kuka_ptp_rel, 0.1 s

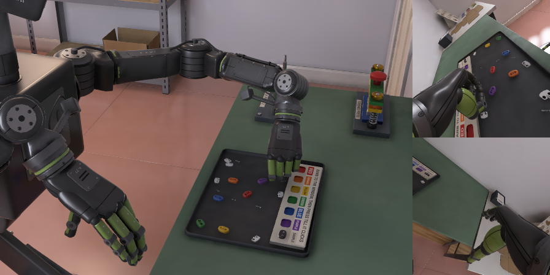R joints 113 72 -73 127 -92 95 -125, 383 -273 212, 0 0 -100, 100 0 0, 96, tips 15 -12 123, 21 106 124, 4 106 125, -13 107 122, -28 104 102. L joints 82 49 -79 73 118 -74 -61, 536 238 18, -2 -3 -100, -16 99 -3, 0, tips 18 -39 107, 19 -53 108, 7 -43 69, -10 -41 61, -21 -40 55. Torso joints 244. Base. Camera 746 -843 789, -28 81 -52, 94 33 0

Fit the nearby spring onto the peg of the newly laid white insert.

L: PTP_REL {A1 -0.14, A2 -2.20, A3 -0.12, A4 -1.74, A5 0.10, A6 -0.99, A7 0.19}
